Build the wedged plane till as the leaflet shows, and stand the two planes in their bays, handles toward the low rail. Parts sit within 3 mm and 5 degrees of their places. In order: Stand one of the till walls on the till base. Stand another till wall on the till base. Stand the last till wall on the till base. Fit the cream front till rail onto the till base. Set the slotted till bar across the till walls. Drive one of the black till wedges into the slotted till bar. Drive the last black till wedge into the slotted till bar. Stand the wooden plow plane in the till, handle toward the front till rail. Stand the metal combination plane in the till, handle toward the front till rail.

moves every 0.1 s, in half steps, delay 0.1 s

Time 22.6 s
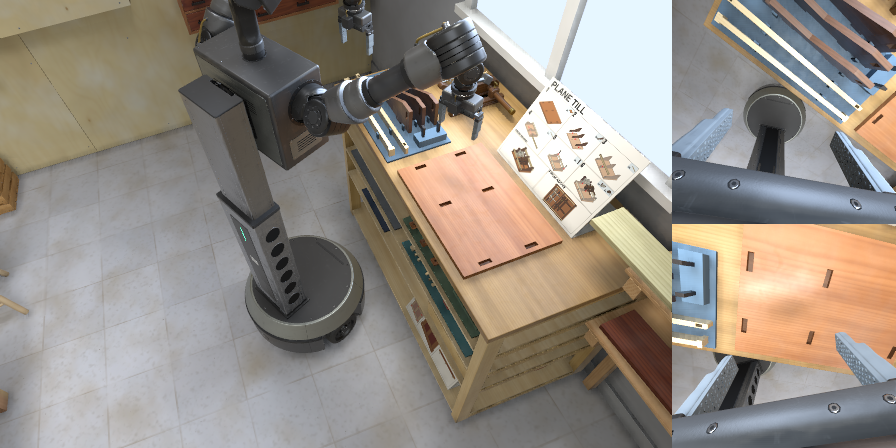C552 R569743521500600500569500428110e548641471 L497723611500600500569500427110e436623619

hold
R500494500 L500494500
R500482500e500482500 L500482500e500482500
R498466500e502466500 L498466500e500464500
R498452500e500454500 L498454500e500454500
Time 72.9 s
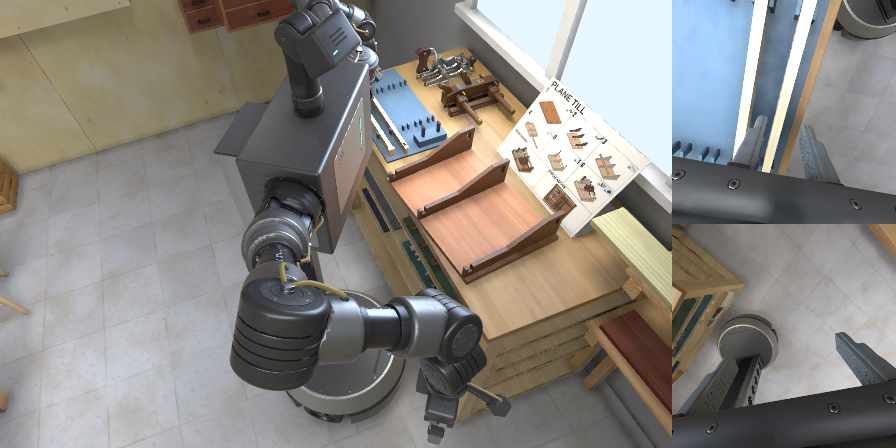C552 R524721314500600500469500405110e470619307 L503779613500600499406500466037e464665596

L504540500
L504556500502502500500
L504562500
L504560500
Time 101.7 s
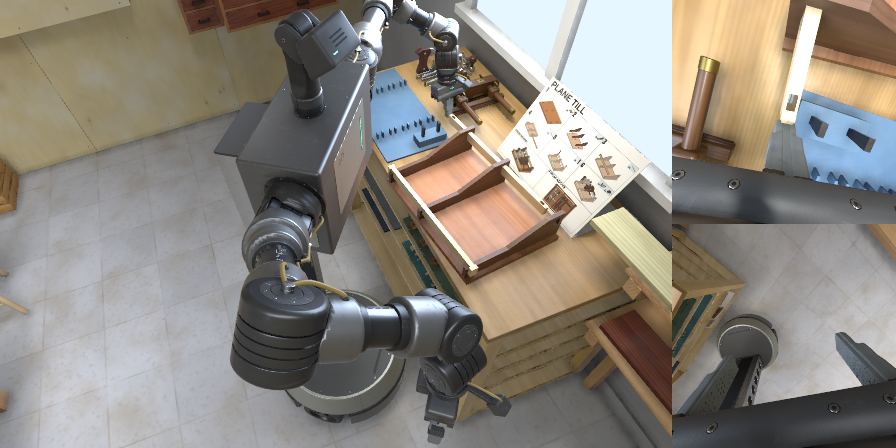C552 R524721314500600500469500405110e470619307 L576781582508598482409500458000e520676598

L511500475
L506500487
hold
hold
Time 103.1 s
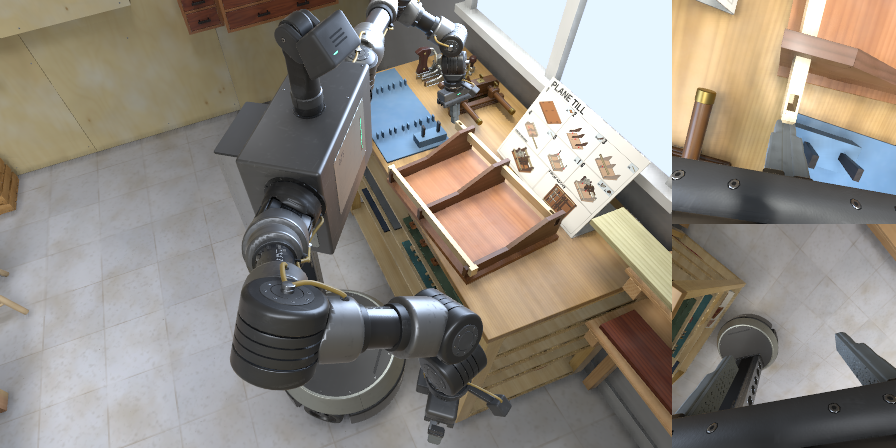C552 R524721314500600500469500405110e470619307 L580781574509598481410500457000e524677597

L505500491
L505500489
L505500489
L505500489
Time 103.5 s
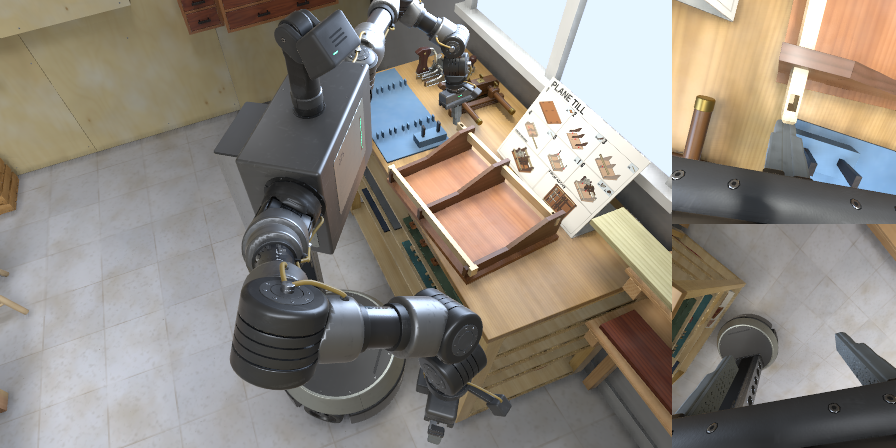C552 R524721314500600500469500405110e470619307 L581781572509598481410500457000e526677596

L503500488
L503500488
L505500491
L505500491
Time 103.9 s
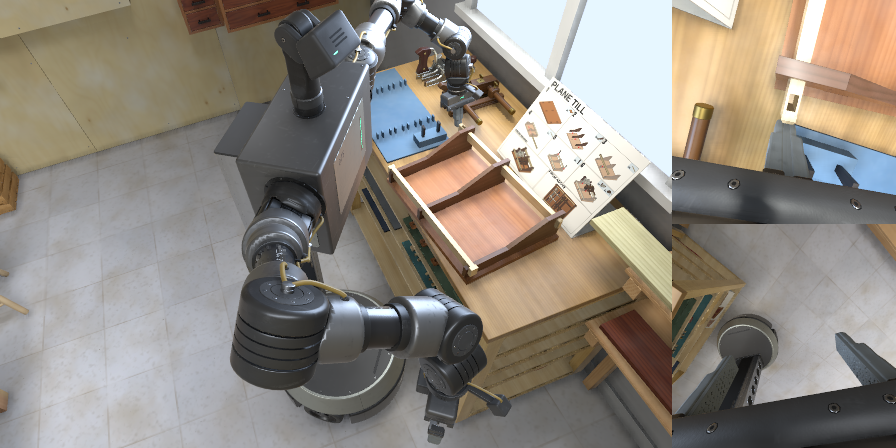C552 R524721314500600500469500405110e470619307 L582781569509598481410500457000e527677596

L505500489
L505500489
L505500489
L503500490
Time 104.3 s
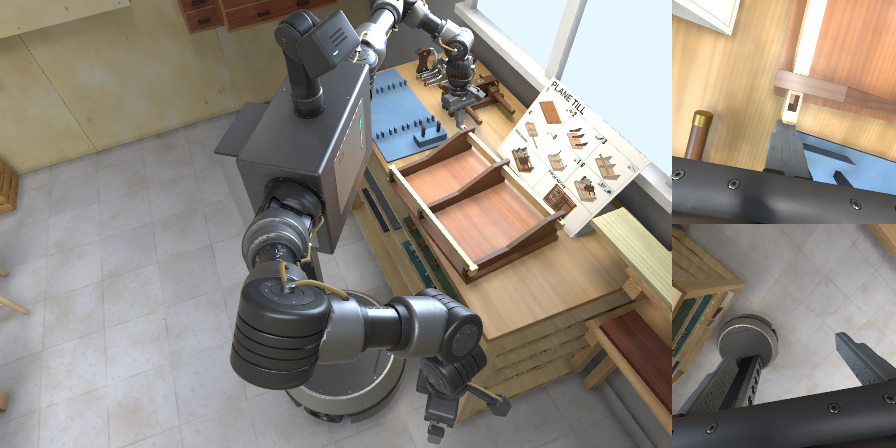C552 R524721314500600500469500405110e470619307 L583781567509598481410500457000e528677595

hold
hold
hold
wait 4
L497480506508500503500
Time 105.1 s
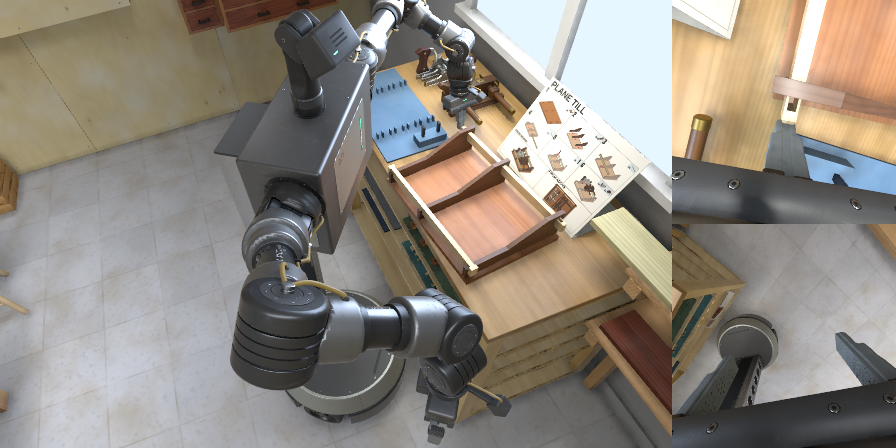C552 R524721314500600500469500405110e470619307 L583781566509598481410500457000e529678595

L495458508517500508500
L496450502523500511500
L495452491527500511500
L499462470519500508500
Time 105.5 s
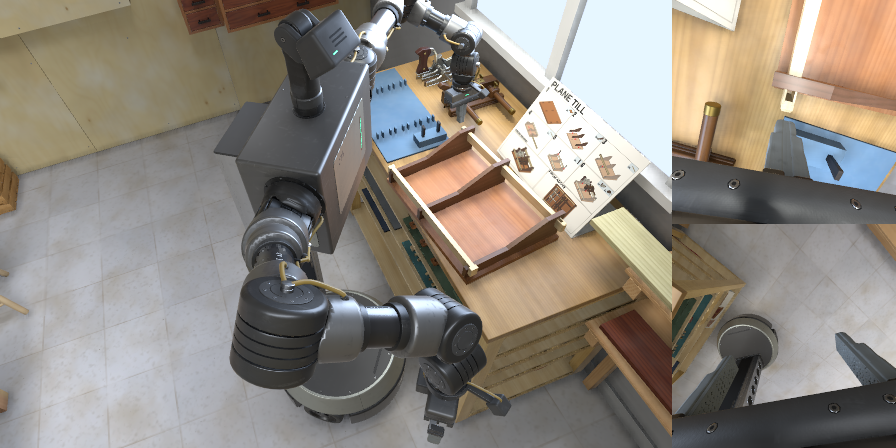C552 R524721314500600500469500405110e470619307 L582773567503600494410500457000e530677595

L504478448
L501492434
L502500428
L501512436
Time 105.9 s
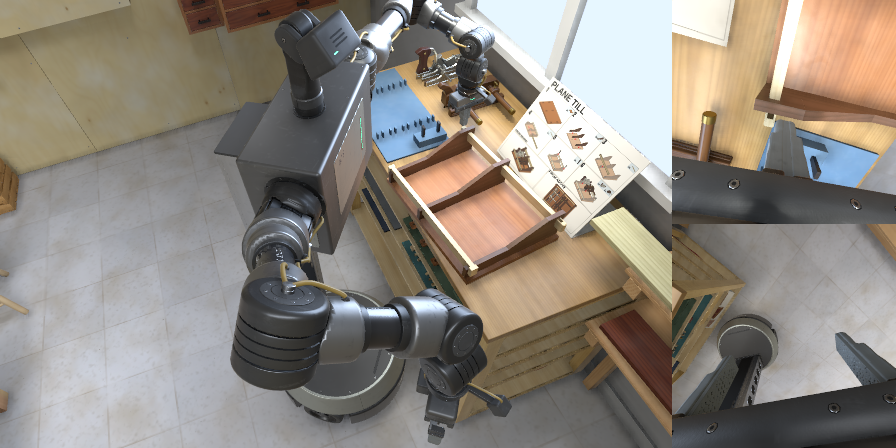C552 R524721314500600500469500405110e470619307 L583769555501600500410501457000e538677591

L500524448
L499542470
L499558488e524510485
L500566498
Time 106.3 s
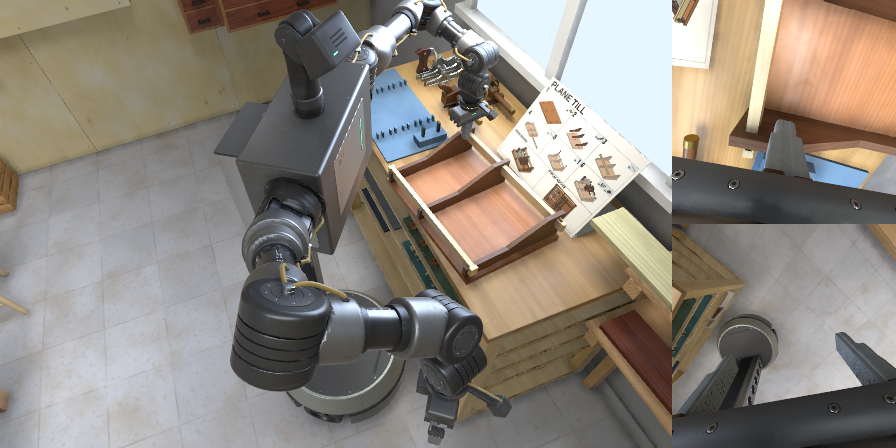C552 R524721313500600500469500405110e470619307 L583776546500600500410500457000e546679587

L500566504
L495556506
L497540506
L497522508
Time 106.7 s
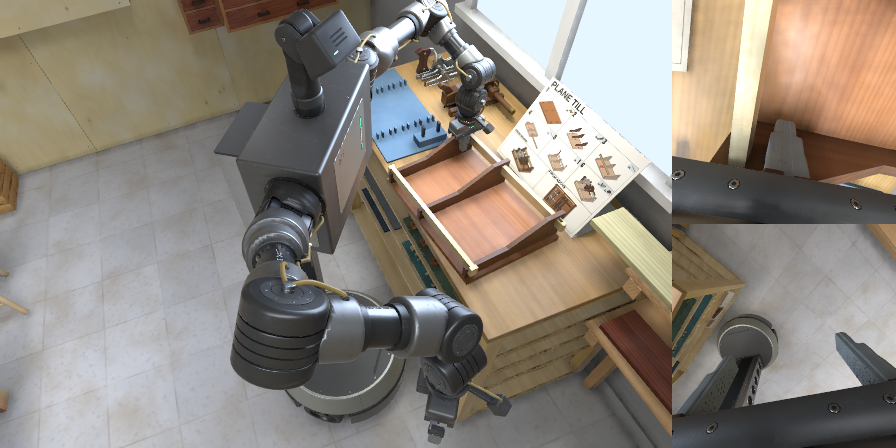C552 R524721314500600500469500405110e470619307 L583789547500600500410500457000e549683584

L495510509
L493502511
L495500509
L497500506
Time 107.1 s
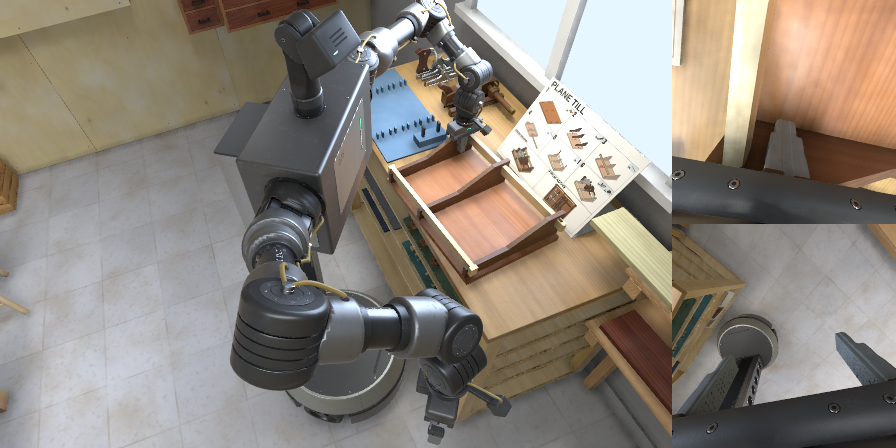C552 R524721314500600500469500405110e470619307 L582791549500600500410500457000e549684584

hold
hold
L500492498
L503480492
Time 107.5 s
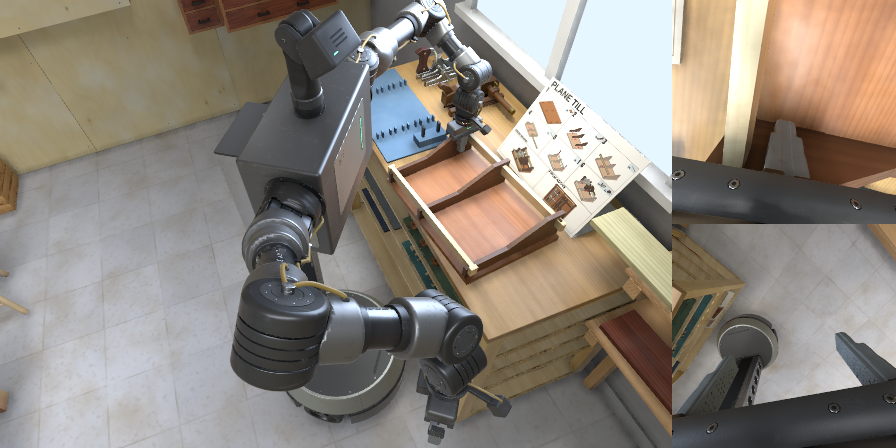C552 R524721314500600500469500405110e470619307 L581791549500600500410500457000e548684584

L506462487
L506446485
L505428489
L502420498500500500528
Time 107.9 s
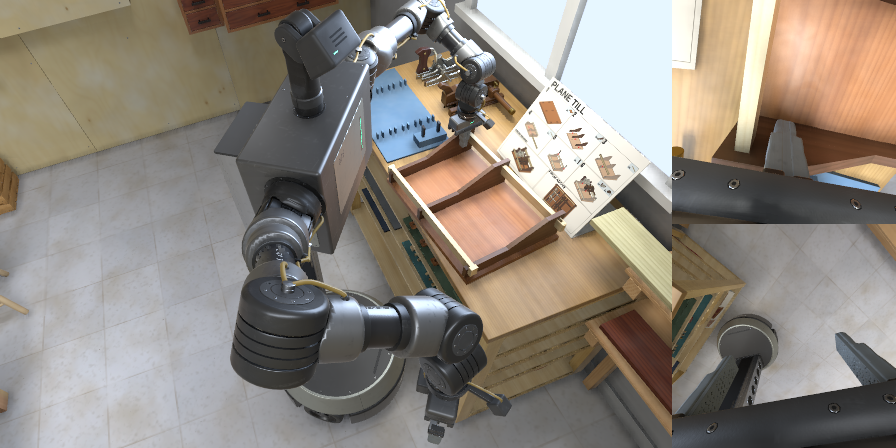C552 R524721314500600500469500405110e470619307 L582782546501600500410500457000e548681585

L492432513
L485452530
L476474554
L466494571
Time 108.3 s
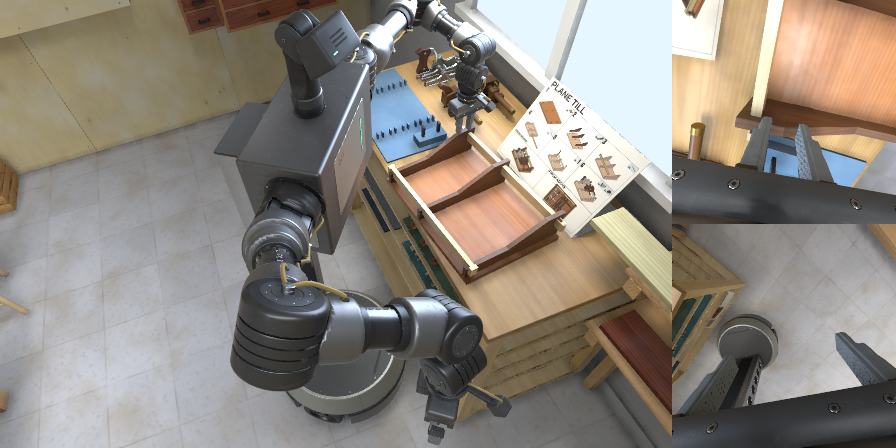C552 R524721314500600500469500405110e470619307 L581768551501600500410501457028e541677589

L458506584500504502500
L454512587500508500500
L457516580500510500500
L460516566500512500500e442498516
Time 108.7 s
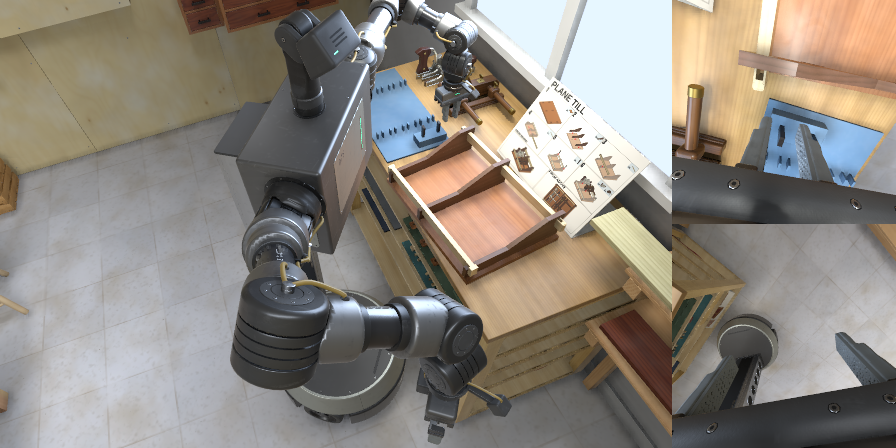C552 R524721314500600500469500405110e470619307 L571770569501600499408500461028e526676596

L470514549500510500500e457504509
L480510534500506500500
L492504515
L498502504
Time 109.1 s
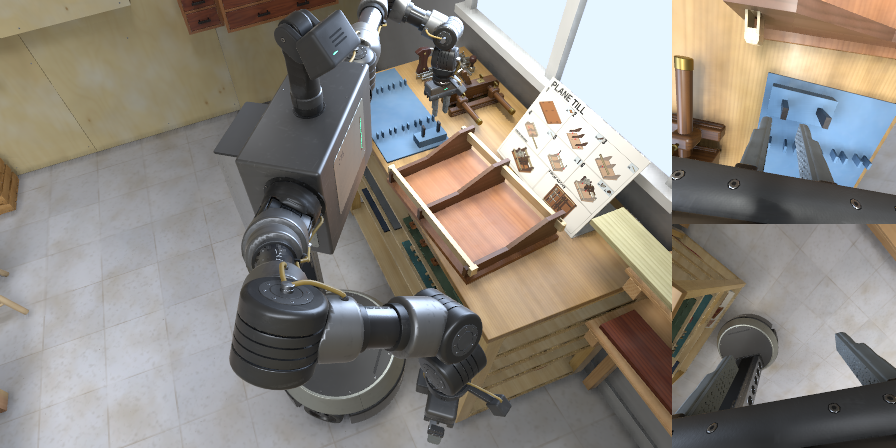C552 R524721314500600500469500405110e470619307 L566773578500600499406500466028e516676599

L500500500
hold
L500502500
L500520500502502500500
L500540500
L500548498
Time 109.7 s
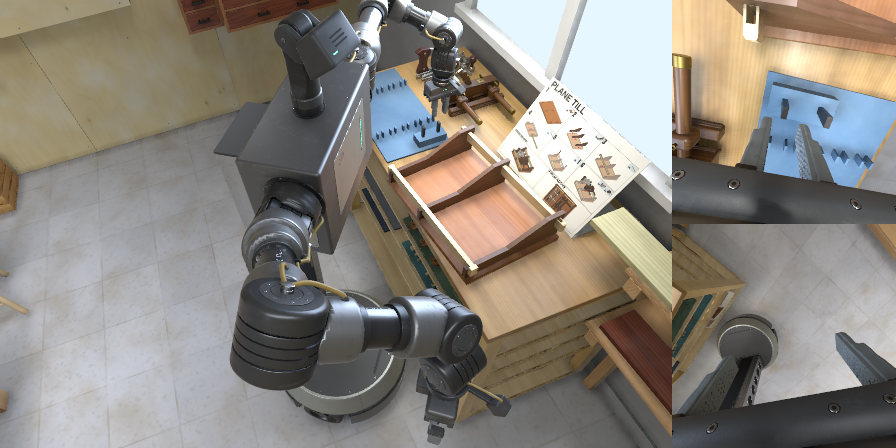C552 R524721314500600500469500405110e470619307 L566775578500600500406500467028e517676599

L500548500
L500538500
L500524500
L498512498
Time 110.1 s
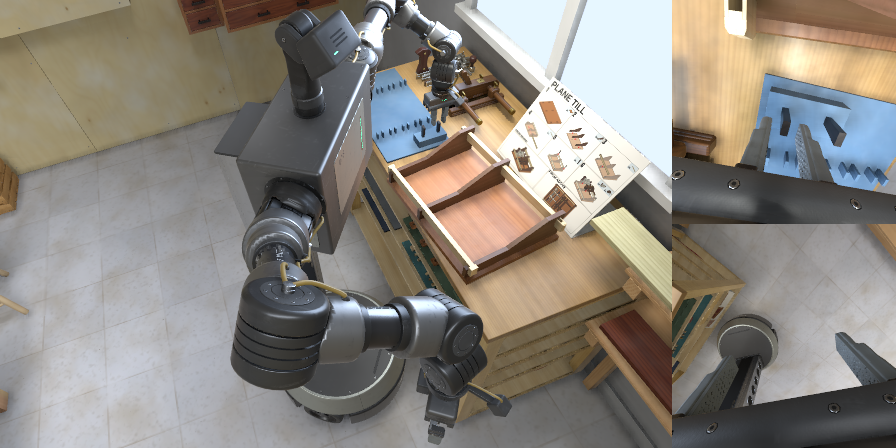C552 R524721314500600500469500405110e470619307 L566784578500600500406500467028e522677597

hold
hold
L500498500500500500472
hold
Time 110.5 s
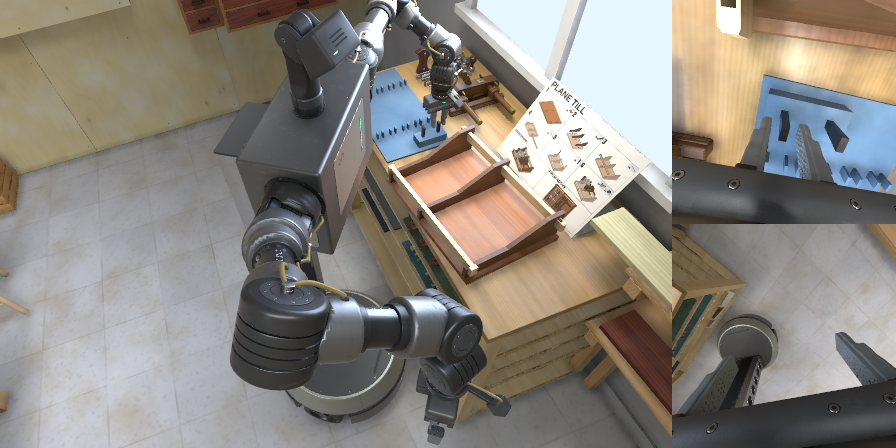C552 R524721314500600500469500405110e470619307 L566786578500600500405500467028e523677597

hold
hold
L500500500
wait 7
L500478500
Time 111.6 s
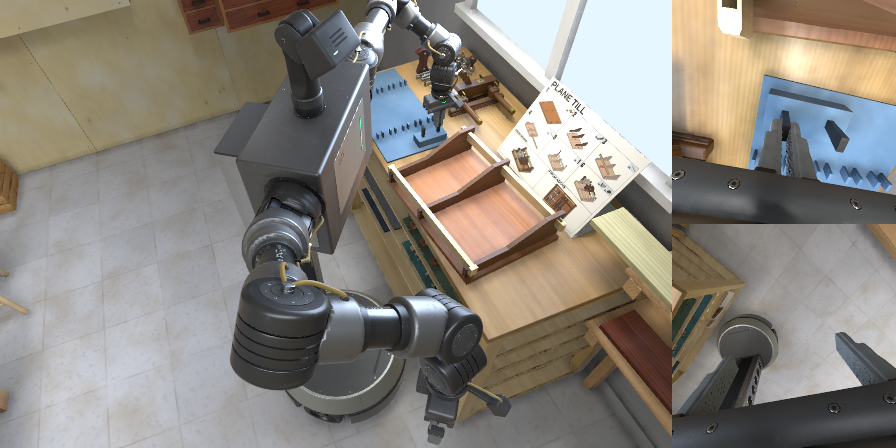C552 R524721314500600500469500405110e470619307 L566786578500600500405500467007e523677597

L500450500
L500426498
L500414498
L511414491
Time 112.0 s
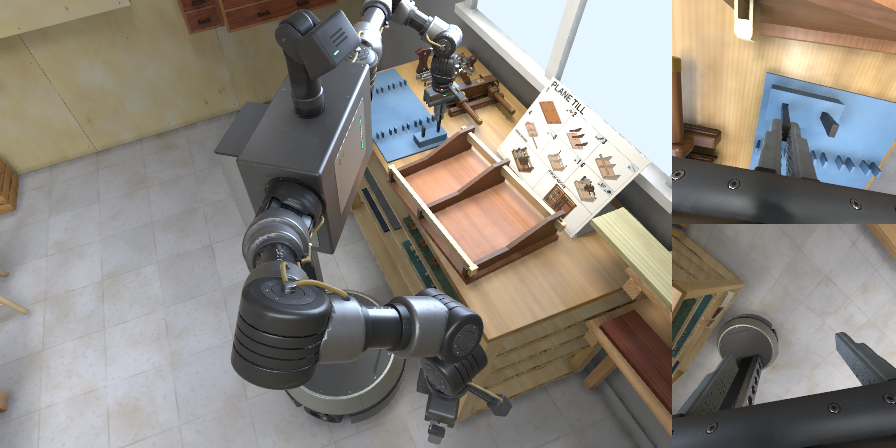C552 R524721314500600500469500405110e470619307 L566777578500600500405500467007e518676599

L524426481500498500500
L542452464498494500500
L560474450494490499500
L567490445494488499500
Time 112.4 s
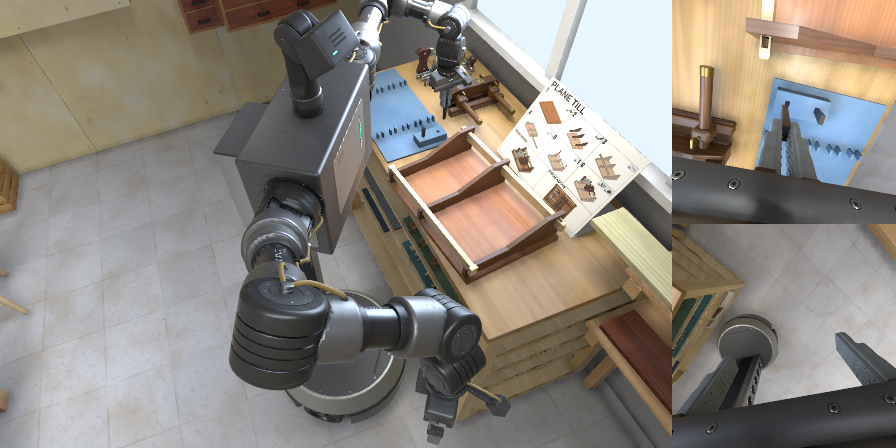C552 R524721314500600500469500405110e470619307 L571761574501600499406501465007e518675598

L562500449494490499500
L547502459496494498500
L531500473498496498500
L515500488498496498500
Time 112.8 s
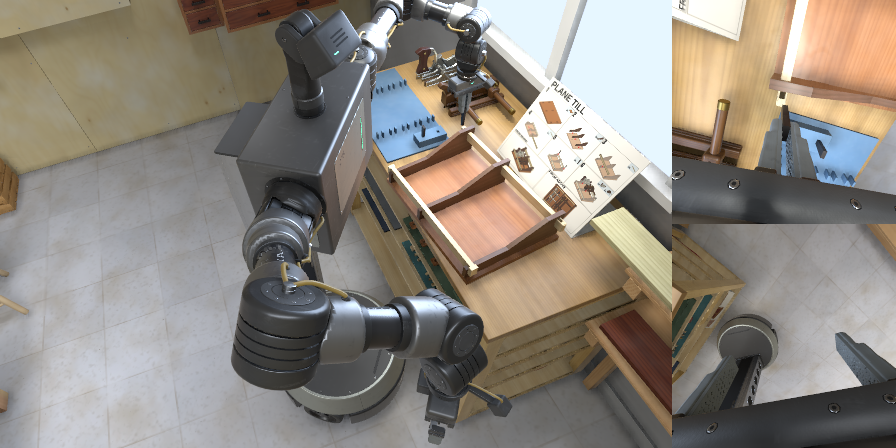C552 R524721314500600500469500405110e470619307 L584760563502600496409500459007e531675594

L502500496
hold
hold
hold
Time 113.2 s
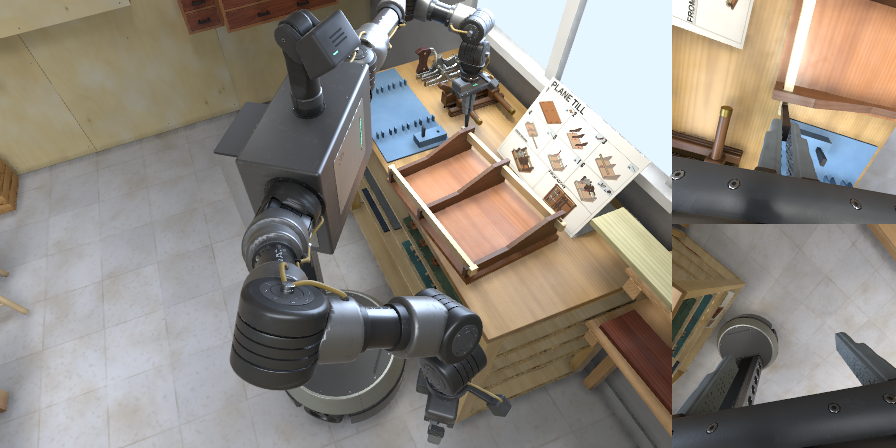C552 R524721314500600500469500405110e470619307 L585760562503600495410500457007e533675593

L500504498
L500508496498502500500
L500510498
L500510500
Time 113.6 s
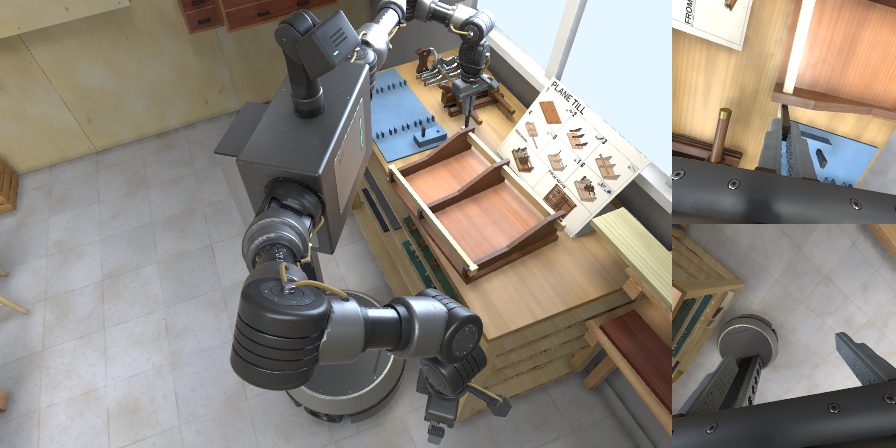C552 R524721314500600500469500405110e470619307 L586762561503600494409500458007e533676593

L502510498
L502510498
L500510500
L500510500
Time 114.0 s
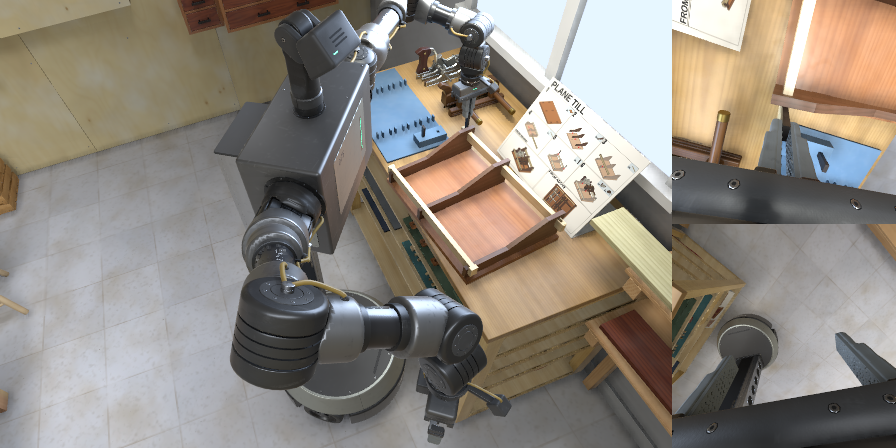C552 R524721314500600500469500405110e470619307 L586764561503600494409500458007e534676593

L500510500
L500510500
L500510500
L500510498
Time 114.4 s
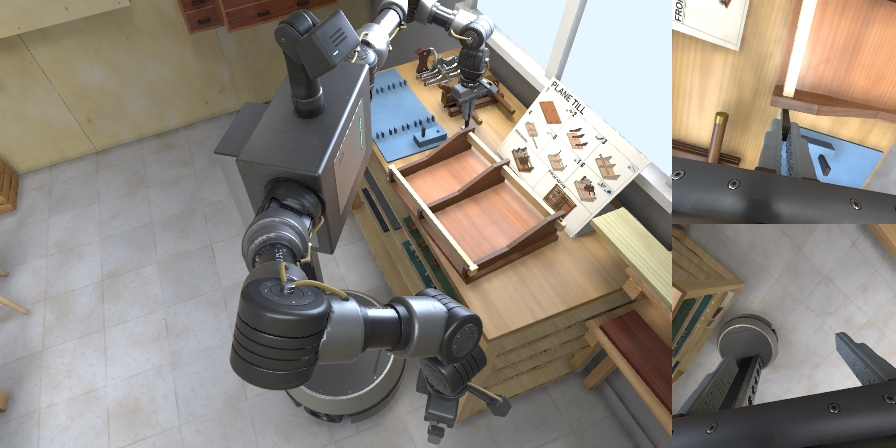C552 R524721314500600500469500405110e470619307 L586766561503600494409500458007e534676593

L500510498
L500510500
L500510500
L500510500
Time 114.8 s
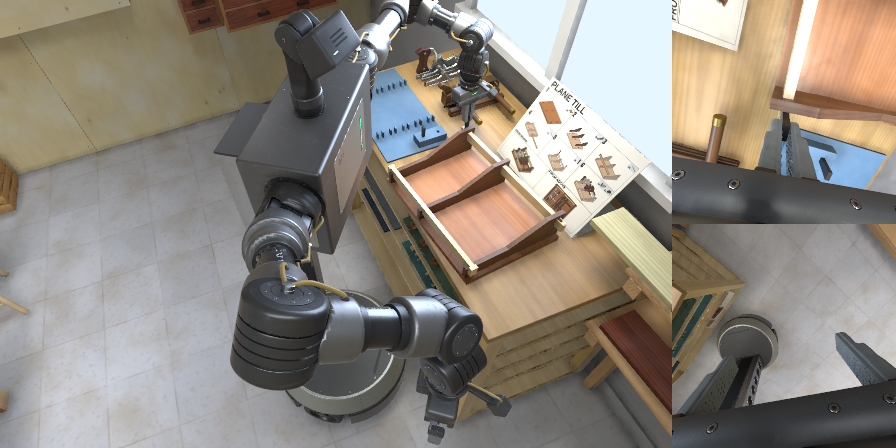C552 R524721314500600500469500405110e470619307 L586768561503600494409500458007e535677592

L500510500
L500510500
hold
hold
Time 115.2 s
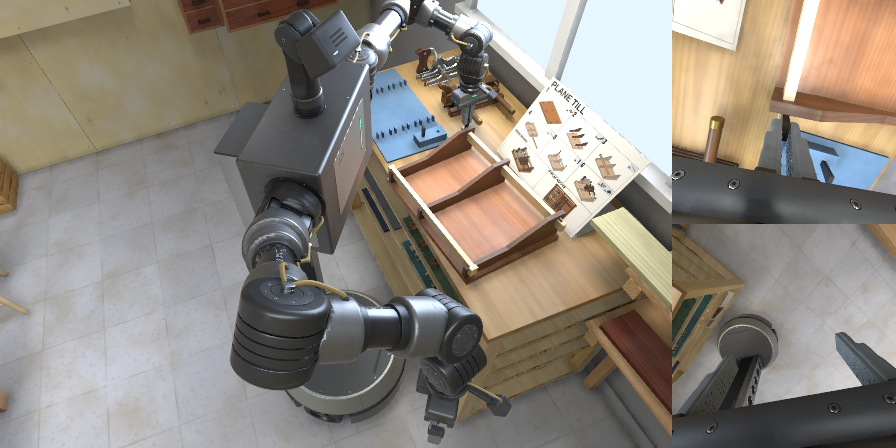C552 R524721314500600500469500405110e470619307 L586770561503600494409500458007e536677592

hold
L500500500500500500515
hold
hold
hold
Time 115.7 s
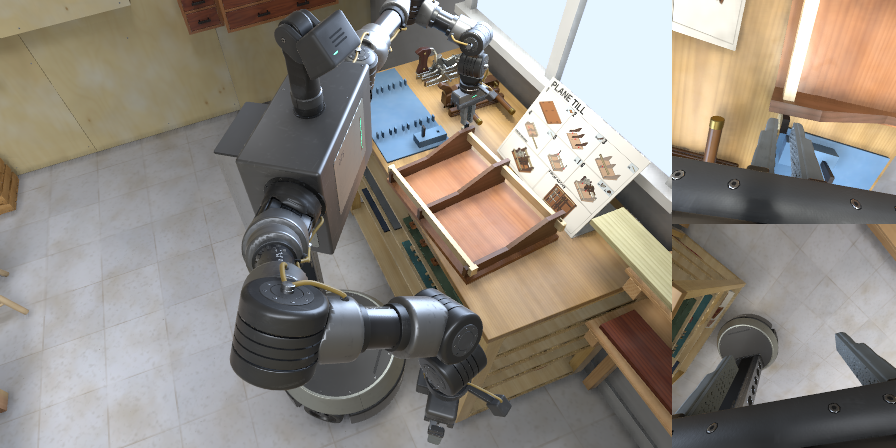C552 R524721314500600500469500405110e470619307 L586770561503600494409500458021e536677592

hold
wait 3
L496482500
L490466503500500500506
L477470507
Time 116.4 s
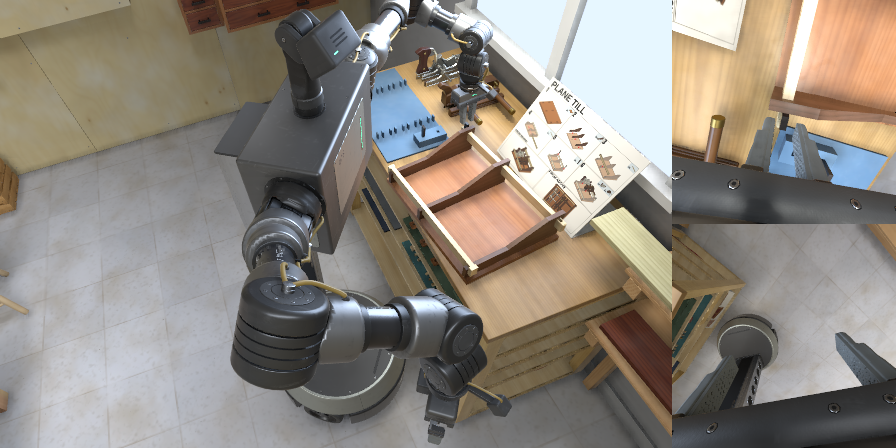C552 R524721314500600500469500405110e470619307 L586768561503600494409500458022e535677592

L460488512502502500500
L442504518504506502500
L429516522504508502500
L418522527504506502500
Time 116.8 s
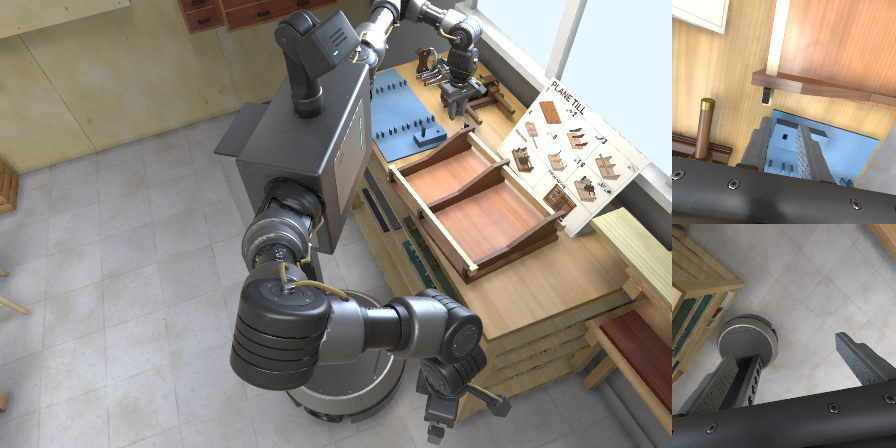C552 R524721314500600500469500405110e470619307 L576766564502600496408500461028e528675595

L412524530504506502500e433494521
L421520525504506500500e438494517
L433516521504506500500e450494513
L450512517502504502500e463494508
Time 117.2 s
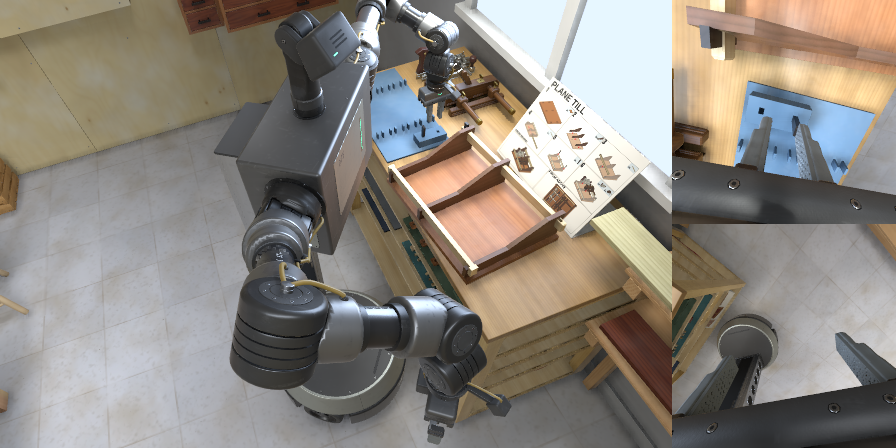C552 R524720314500600500469500405110e470619307 L558771569501600499406501465028e514674599

L469510511
L485504504500502500500
hold
L498500500
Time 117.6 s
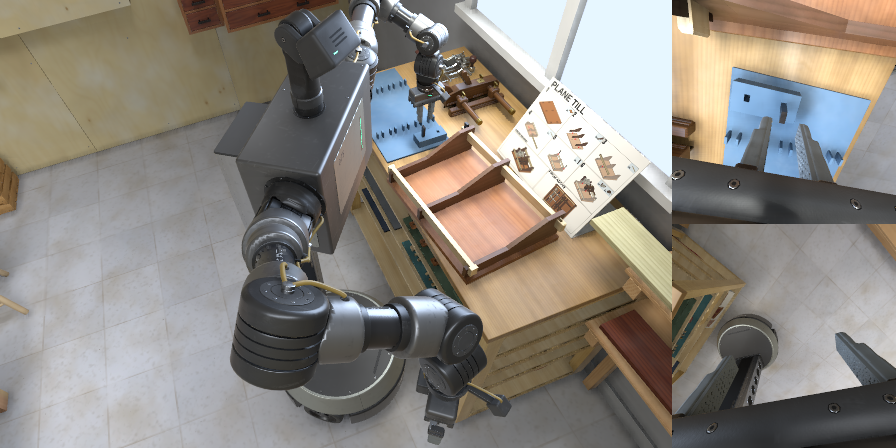C552 R524721314500600500469500405110e470619307 L552773571500600499406500467028e508673600

hold
L500504500
L502520500
L502538502
